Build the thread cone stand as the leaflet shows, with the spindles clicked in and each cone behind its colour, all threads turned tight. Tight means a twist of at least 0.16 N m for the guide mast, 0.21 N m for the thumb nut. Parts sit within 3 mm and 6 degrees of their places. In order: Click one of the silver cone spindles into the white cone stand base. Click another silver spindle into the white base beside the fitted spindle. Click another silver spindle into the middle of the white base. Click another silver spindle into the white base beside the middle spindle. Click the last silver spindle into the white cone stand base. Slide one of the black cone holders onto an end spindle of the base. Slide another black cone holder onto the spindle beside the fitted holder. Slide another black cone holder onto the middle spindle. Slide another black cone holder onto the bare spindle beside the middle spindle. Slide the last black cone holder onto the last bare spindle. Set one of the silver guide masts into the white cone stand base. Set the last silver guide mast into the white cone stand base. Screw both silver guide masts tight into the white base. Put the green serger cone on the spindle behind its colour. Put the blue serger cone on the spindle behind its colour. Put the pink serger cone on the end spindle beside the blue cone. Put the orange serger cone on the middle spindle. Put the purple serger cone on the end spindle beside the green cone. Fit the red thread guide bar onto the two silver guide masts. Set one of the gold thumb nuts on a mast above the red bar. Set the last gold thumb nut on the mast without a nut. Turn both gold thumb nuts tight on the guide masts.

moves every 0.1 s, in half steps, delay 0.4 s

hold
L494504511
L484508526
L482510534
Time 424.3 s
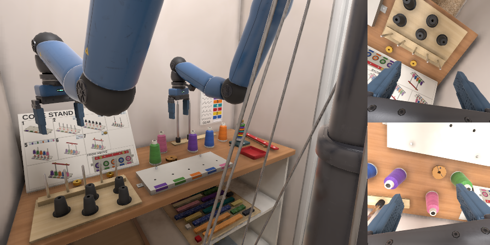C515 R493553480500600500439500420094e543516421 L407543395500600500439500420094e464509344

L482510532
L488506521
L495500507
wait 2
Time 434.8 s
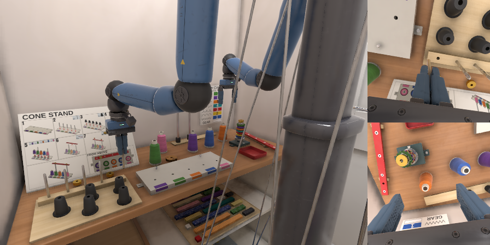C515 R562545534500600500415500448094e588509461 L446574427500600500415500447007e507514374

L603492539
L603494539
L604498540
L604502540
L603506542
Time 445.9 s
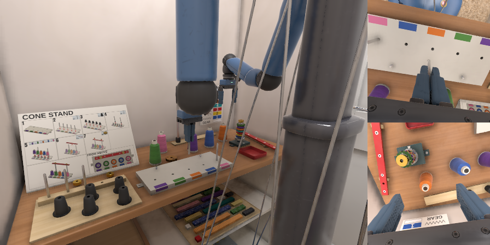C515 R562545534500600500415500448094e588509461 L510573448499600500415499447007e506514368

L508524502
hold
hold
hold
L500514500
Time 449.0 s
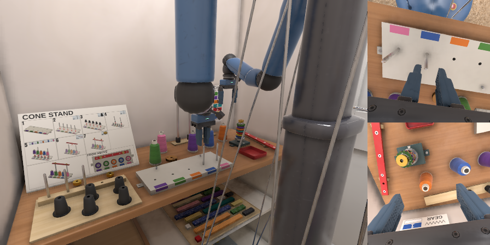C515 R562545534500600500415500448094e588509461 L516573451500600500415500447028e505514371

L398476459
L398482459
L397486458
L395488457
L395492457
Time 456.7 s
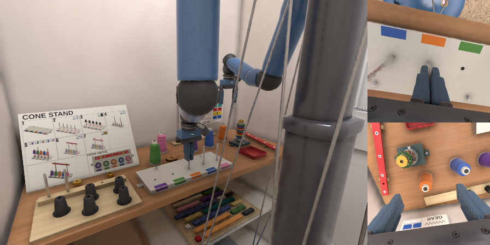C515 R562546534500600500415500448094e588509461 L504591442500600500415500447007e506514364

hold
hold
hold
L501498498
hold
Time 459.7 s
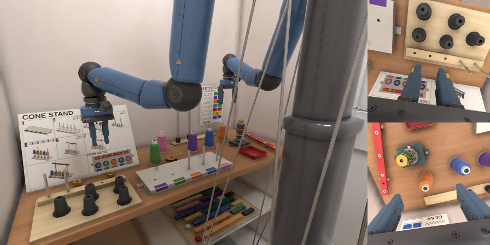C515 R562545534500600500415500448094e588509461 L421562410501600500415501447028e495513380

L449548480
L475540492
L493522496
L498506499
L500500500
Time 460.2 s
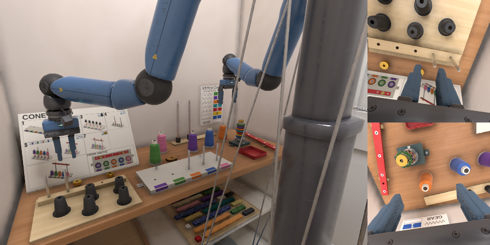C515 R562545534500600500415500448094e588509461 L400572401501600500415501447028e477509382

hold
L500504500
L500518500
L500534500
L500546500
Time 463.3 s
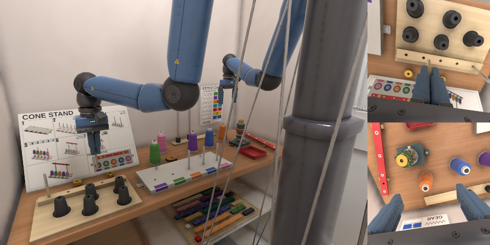C515 R562545534500600500415500448094e588509461 L428568411500600500415499447007e501514378

L602508537
L600514535
L601518534
L598524534
L597532533
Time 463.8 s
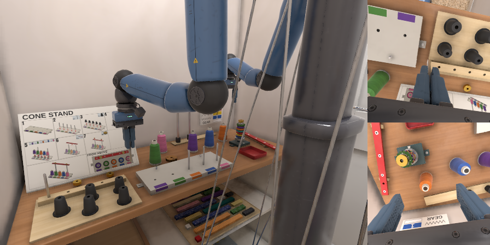C515 R562545534500600500415500448094e588509461 L455568420500600499415499447007e515513367

L587546530
L571556525
L546554517
L523542509
L508524502
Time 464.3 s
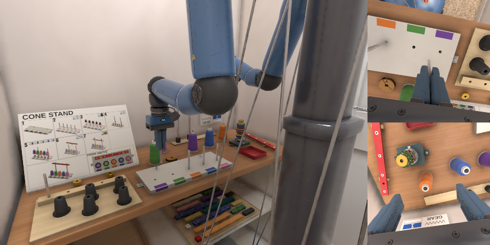C515 R562545534500600500415500448094e588509461 L481575429500600499415499447007e514512357

hold
hold
hold
L500516500
L500532500
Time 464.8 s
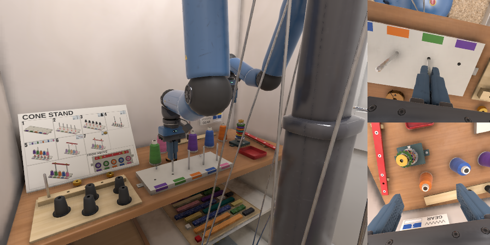C515 R562545534500600500415500448094e588509461 L487584432500600500415500447007e512512357

L500538500
L500534500
L500520500
L500514500
L500506500
L500498500
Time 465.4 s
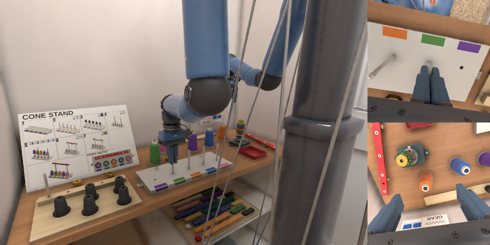C515 R562545534500600500415500448094e588509461 L487591432500600500415500447007e512512358

L500496500
hold
hold
L500496500500500500521
hold
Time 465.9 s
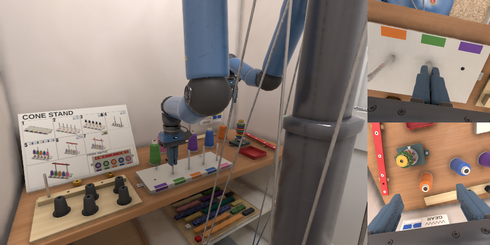C515 R562546534500600500415500448094e588509461 L487591432500600500415500447007e512512358

hold
hold
hold
L501498498
L501496498
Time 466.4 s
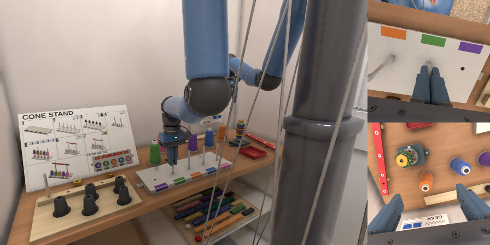C515 R562545534500600500415500448094e588509461 L487591432500600500415500447007e512512358

L500476500
L498452499
L495436497
L485430493
L458432484
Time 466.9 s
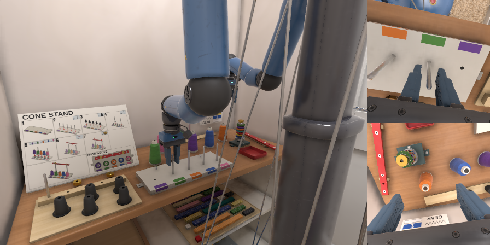C515 R562545534500600500415500448094e588509461 L488589432500600500415500447028e512512357

L430438473
L410450466
L403462464
L399472462
L395476461
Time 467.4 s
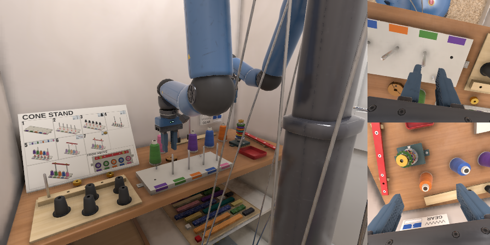C515 R562545534500600500415500448094e588509461 L481572429500600500415500447028e515512357

L393480460
L394486459
L394492459
L394494459
L393498460
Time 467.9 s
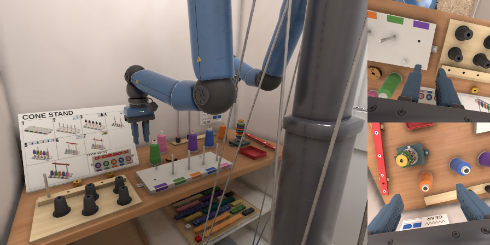C515 R562545534500600500415500448094e588509461 L454562419501600501415501447028e514514369

L393502460
L394506459
L394510459
L395518461
L395526461
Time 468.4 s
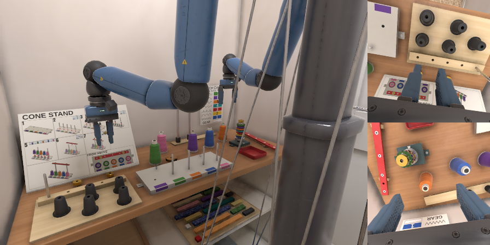C515 R562545534500600500415500448094e588509461 L426561408501600500415501447028e496514379

L404538462
L417548468
L446548481
L473540491
L490524496
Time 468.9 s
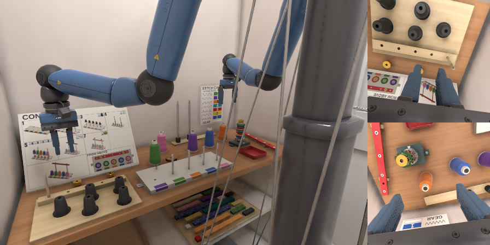C515 R562545534500600500415500448094e588509461 L397566397501600500415501447028e473508381

L498508499
hold
hold
L500518500
L500538500
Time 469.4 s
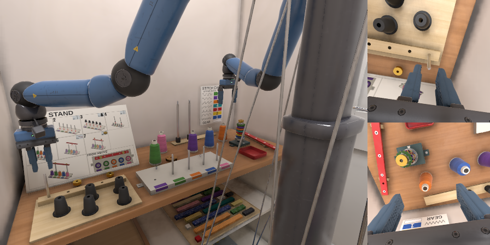C515 R562545534500600500415500448094e588509461 L387575393501600500415500447028e465504381

L500548500
L500550500
L501546498
L501534498
L500518500
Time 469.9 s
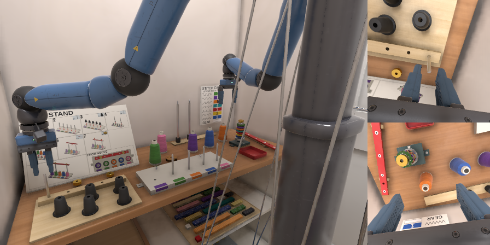C515 R562545534500600500415500448094e588509461 L387581393500600500415500447028e464504382

hold
hold
L500498500500500500472
hold
L500500500
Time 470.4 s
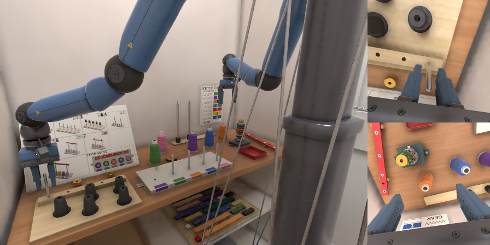C515 R562545534500600500415500448094e588509461 L387590393500600500415500447028e461502382

hold
hold
hold
L501494498
L503474499
L504450500
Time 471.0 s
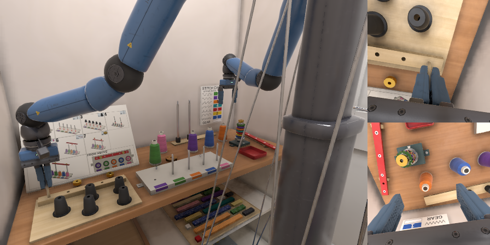C515 R562545534500600500415500448094e588509461 L387590393500600500415500447007e461502382

L524434507
L546428517
L571440525
L592454530
L601466534
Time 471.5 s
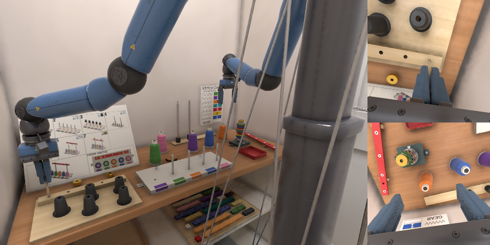C515 R562545534500600500415500448094e588509461 L388583394500600500415500447007e467505382

L605476536
L607484535
L607492535
L607498535
L607502535
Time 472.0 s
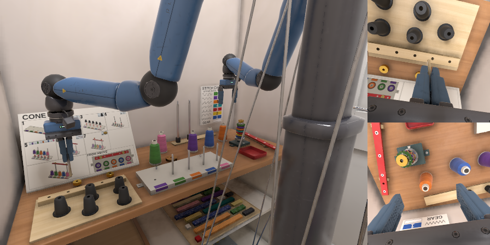C515 R562545534500600500415500448094e588509461 L410569401499600500415499447007e490513380

L607510535
L607516535
L606524534
L601534534
L593548531
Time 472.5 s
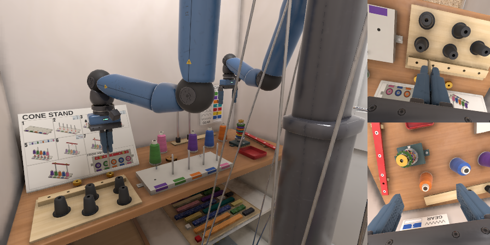C515 R562545534500600500415500448094e588509461 L439567411500600500415499447007e511514372

L579558527
L551556517
L524546507
L510526504
L503508502
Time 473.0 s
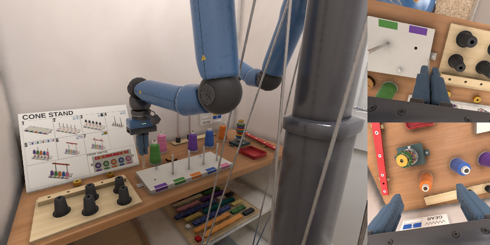C515 R562545534500600500415500448094e588509461 L466577420500600499415499447007e519512360

hold
hold
L500516500
L498532499
L497536501
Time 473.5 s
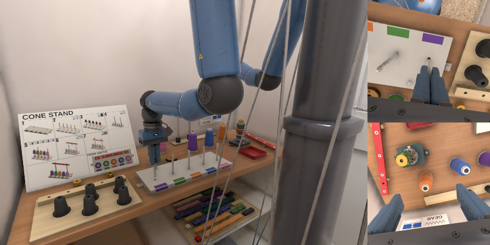C515 R562545534500600500415500448094e588509461 L471584421500600500415500447007e519512359

L500534500
L500522500
L500514500
L500504500
L500496500
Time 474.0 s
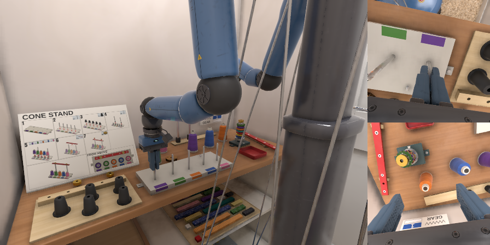C515 R562545534500600500415500448094e588509461 L471591421500600500415500447007e518512360

L500494500
hold
hold
L500494500500500500521
hold
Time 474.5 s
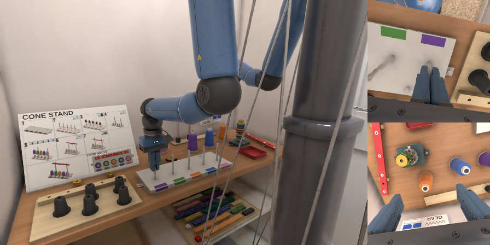C515 R562546534500600500415500448094e588509461 L471591421500600500415500447007e518512359

hold
hold
hold
hold
L501496498
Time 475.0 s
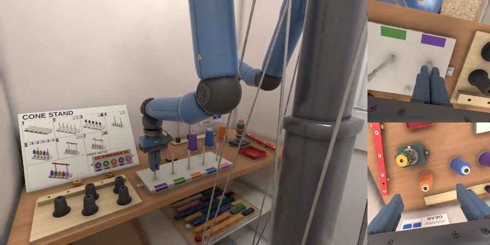C515 R562545534500600500415500448094e588509461 L471590422500600500415500447015e518512360

L500476500
L497450501500502500520
L496434500500508500500
L488428497502518501500
L472432492503544502500
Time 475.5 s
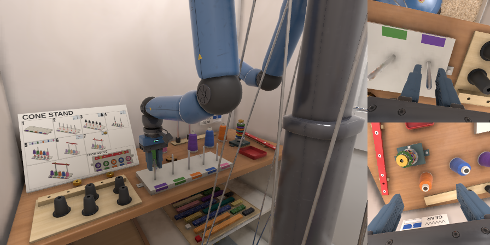C515 R562545534500600500415500448094e588509461 L471588421500600500415500447028e518512359

L454442486506570501500
L443462482509582501500
L440478475509584501500
L444494466509582501500
L447510456508580498500
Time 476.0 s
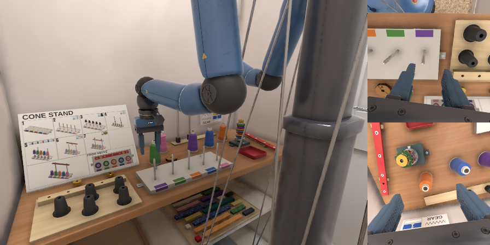C515 R562545534500600500415500448094e588509461 L465570420500600503403500477048e520512360

L454520449508580498500
L470530442508582495500
L485542437506586494500
L500556434506586494500
L510566441504580493500
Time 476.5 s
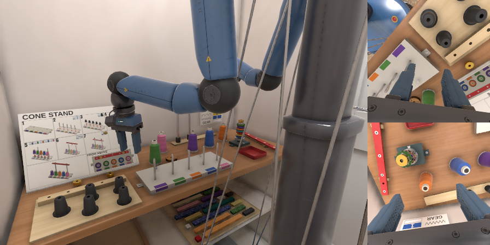C515 R562545534500600500415500448094e588509461 L450569410507599511414500551048e518513369

L511562460502552497500
L504546482500524500500
L501524494500510500500
L501508498
hold
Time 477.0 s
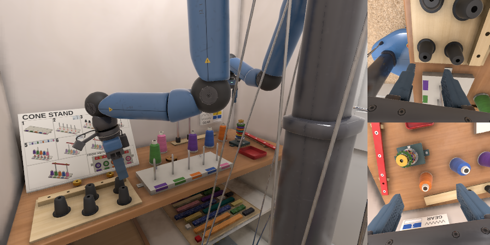C515 R562545534500600500415500448094e588509461 L450585394520598507467500594048e515514373

hold
L500518500
L500536500
L500540500
L500534500
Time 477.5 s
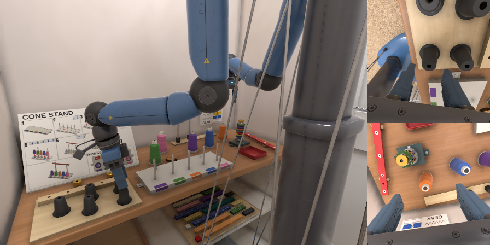C515 R562545534500600500415500448094e588509461 L450588393520598506471500596048e515514373

L501520498
hold
hold
L500498500500500500460
L500500500500500500460
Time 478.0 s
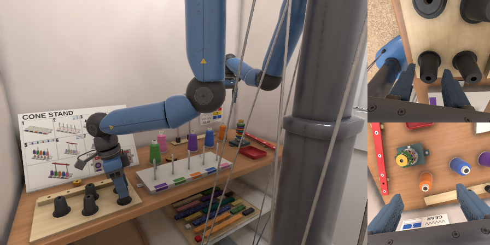C515 R562545534500600500415500448094e588509461 L450597393520598506471500596048e512514374

L500500500500500500460
hold
L500498500500500500460
hold
L500496500
L501474503500498500500
L503448511500494500500
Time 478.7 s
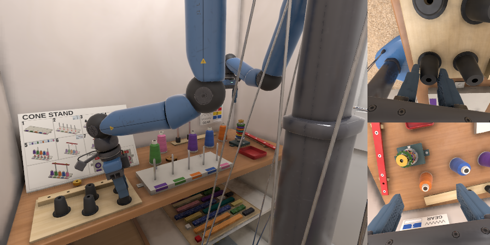C515 R562545534500600500415500448094e588509461 L450597393520598506471500596028e512514374

L512430531500486500500
L521422550498480499500
L529428567500472500500
L538440575500468500500
L550450575501468498500
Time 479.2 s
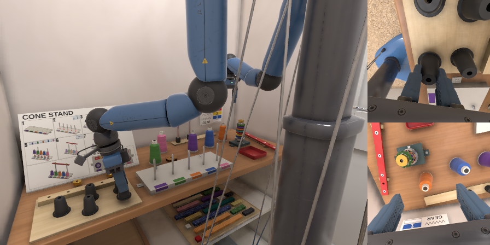C515 R562545534500600500415500448094e588509461 L450589395519598507468500595028e516514373

L563456574502468497500
L572460570504468498500
L577464566504470498500
L581468563502472497500
L585470561502472497500
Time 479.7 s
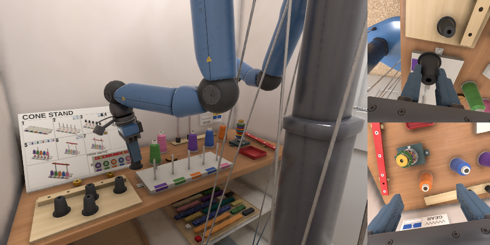C515 R562545534500600500415500448094e588509461 L461572414517598511444500583027e520513366

L586472559504472498500
L584474558504474498500
L584476558501474498500
L588478559501474498500
L589482557502476497500
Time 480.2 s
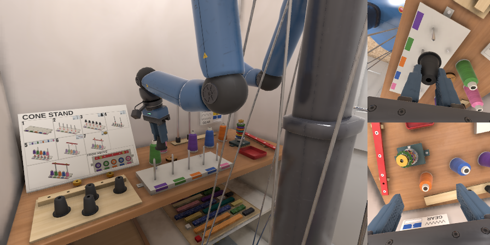C515 R562545534500600500415500448094e588509461 L482562431514598516423500564027e519511355

L589486557502476497500
L590492555501476498500
L593500552500478500500
L595510548497482501500
L592522545497484501500
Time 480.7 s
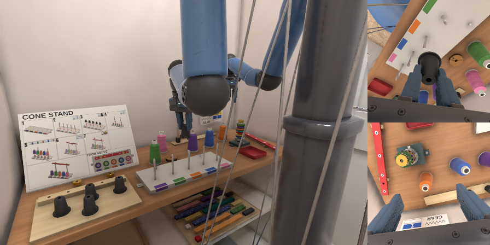C515 R562545534500600500415500448094e588509461 L505557446510597521410500544027e507512357

L579538539498486499500
L565552532498488499500
L540552520
L519542507
L504524500501498498500
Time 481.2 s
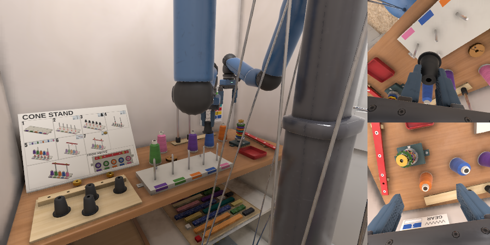C515 R562545534500600500415500448094e588509461 L530559460505598521404499527027e505514373

hold
L500500500500500500500
hold
L502502501
L500514500
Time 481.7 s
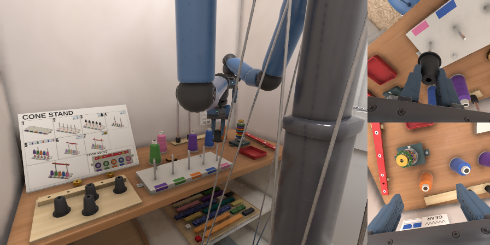C515 R562545534500600500415500448094e588509461 L537570463505598520403500522027e506514376

L501528498
L499546497
L500560500
L500570500
L500572500
